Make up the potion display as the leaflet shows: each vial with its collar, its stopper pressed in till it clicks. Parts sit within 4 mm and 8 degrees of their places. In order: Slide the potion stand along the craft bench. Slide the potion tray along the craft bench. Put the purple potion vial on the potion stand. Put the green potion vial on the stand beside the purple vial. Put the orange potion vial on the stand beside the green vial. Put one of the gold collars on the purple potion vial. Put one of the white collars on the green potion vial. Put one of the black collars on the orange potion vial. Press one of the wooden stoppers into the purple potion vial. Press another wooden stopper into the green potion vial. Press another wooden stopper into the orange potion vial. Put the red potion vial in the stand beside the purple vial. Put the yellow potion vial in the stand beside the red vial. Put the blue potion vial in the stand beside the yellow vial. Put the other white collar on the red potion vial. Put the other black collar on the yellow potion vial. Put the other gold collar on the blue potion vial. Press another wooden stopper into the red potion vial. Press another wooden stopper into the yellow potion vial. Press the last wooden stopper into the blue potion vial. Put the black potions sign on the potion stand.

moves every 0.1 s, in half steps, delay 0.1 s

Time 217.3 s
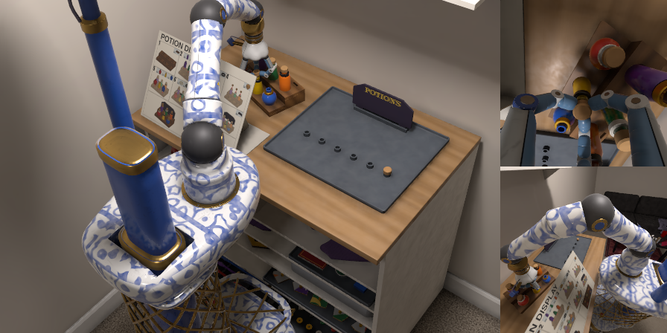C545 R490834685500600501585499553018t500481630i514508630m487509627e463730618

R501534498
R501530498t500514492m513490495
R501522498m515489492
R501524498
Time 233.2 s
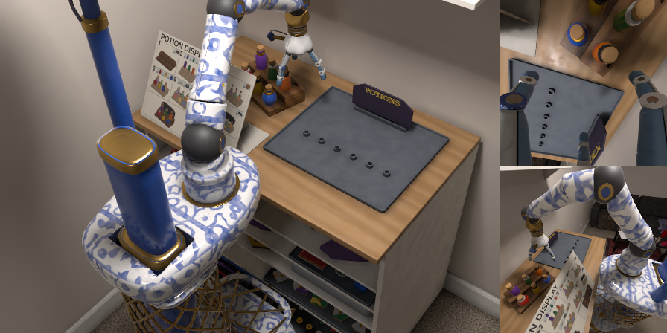C545 R524813661500600500580500560142t500419647i570541647m430541647e476715604

R523500492500498500500t500510500i496497500m505497500
R550500484500494500500t500513500i490494500m509494500
R575500477500492500500i490494500m509494500
R590500474500490500500t500507499i491495499m508495499
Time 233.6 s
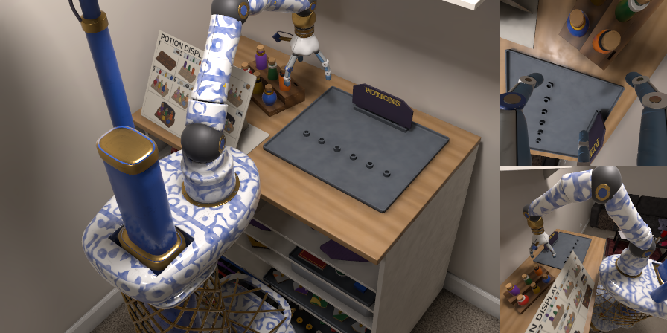C545 R531813659500600500578500563130t500429647i563537647m436537647e479716604

R596500473498490499500t500505499i491495499m509495499
R596502473498490499500t500505500i490494500m509495500
R597502471500490500500t500506500i489494500m510494500
R597500471501490498500t500507500i489494500m510494500
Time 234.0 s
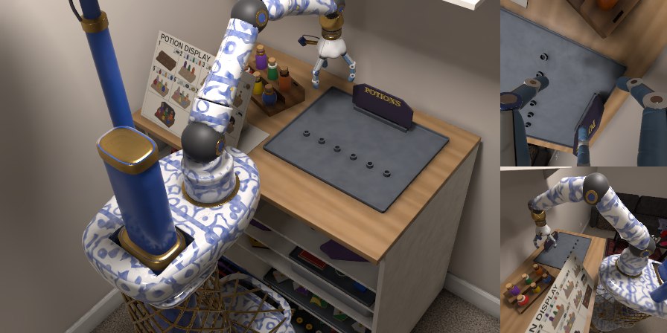C545 R551814653500600499573501568108t500436647i552530646m447531647e491722603

R599500472501490498500t500508500i489494500m510494500
R597500471501490498500t500508500i489494500m510494500
R597502471501490498500t500508500i490494500m510494500
R594502471500490497500t500508500i490494500m510494500
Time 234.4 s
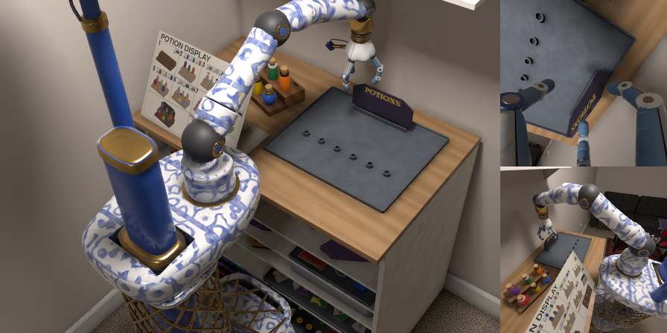C545 R572814647499600500568501574083t500445647i539523647m459524647e505731602

R580500478500492497500t500508500i490494500m511494500
R559500483t500510500i496497500m510495500
R531500490500498500500t500512500i496497500m505497500
R510500497500498500500t500512500i497498500m504498500
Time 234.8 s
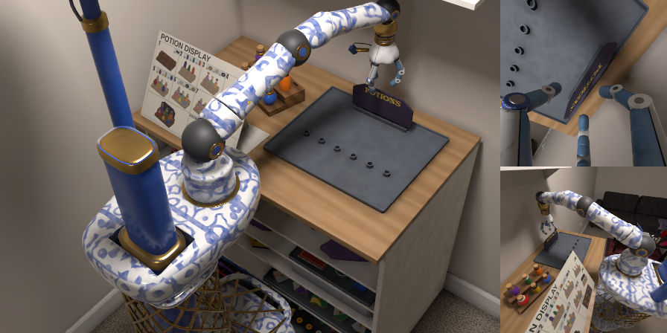C545 R587814642500600499564501577059t500456647i530517647m471517647e518745599

Rt500505500i499500500
Rt500505498i490495497m510494497
R500502500t500503500i499499500m501500500
R504512505501500498500t500505499i495497499m505497498
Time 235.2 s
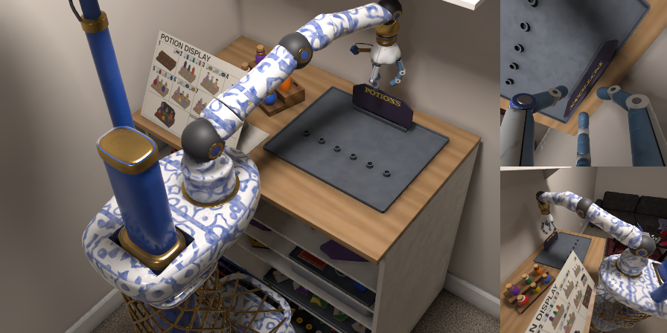C545 R587814642500600499563501577044t500466646i524514645m477514646e519747598

R506524509502502497500t500512497i489493495m511494495
R506534509t500501501i502502501m497502501
R504538508503500500500
R504538505503500500500t500495502
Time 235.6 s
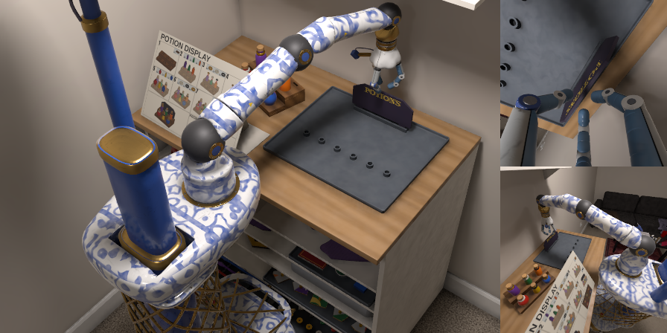C545 R588820644501600500564499577034t500472645i521512644m480512645e519749599

R502534501501500498500i504502501
R500522500
Rm499500500
hold
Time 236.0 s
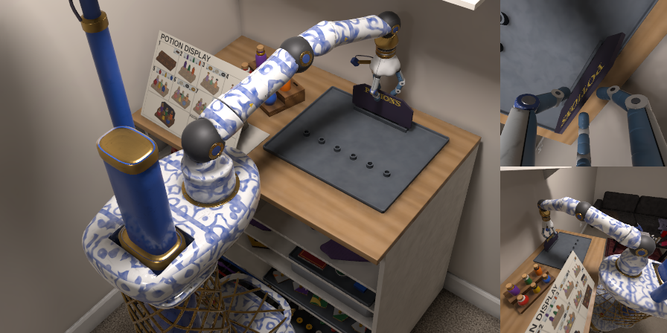C545 R589826644502600501564498577046t500469647i526515647m474515647e520751600

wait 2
Rt500503500i498499500m503498500
Rt500505500i496497500m505497500
hold
Rt500505500i496497500m505497500
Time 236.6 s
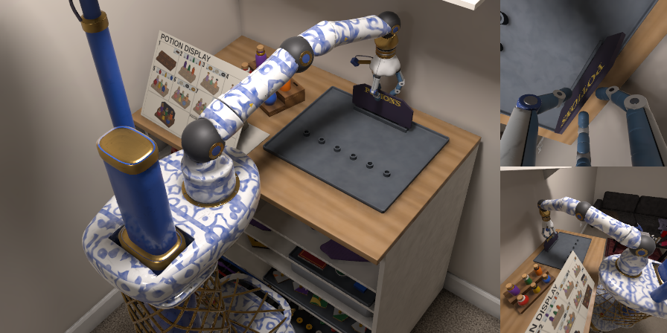C545 R589826644502600501564498577039t500473647i524514647m476514647e520751600

Rt500505500i496498500m505497500
Rt500505500i496498500m505497500
Rt500505500i496498500m505497500
Rt500505500i496498500m505497500
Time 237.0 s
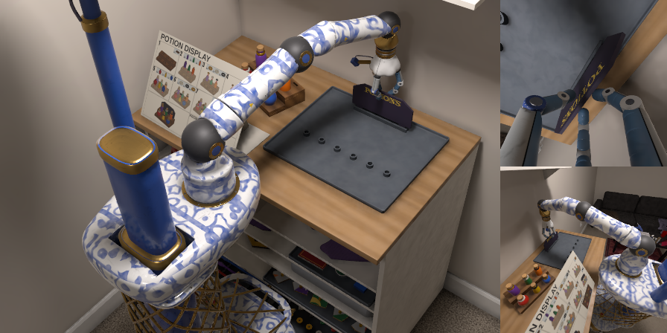C545 R589826644502600501564498577028t500478647i520511647m482510647e520751600

Rt500505500i496498500m505497500
Rt500505500i496498500m505497500
Rt500505500i496498500m505497500
Rt500505500i496497500m505497500
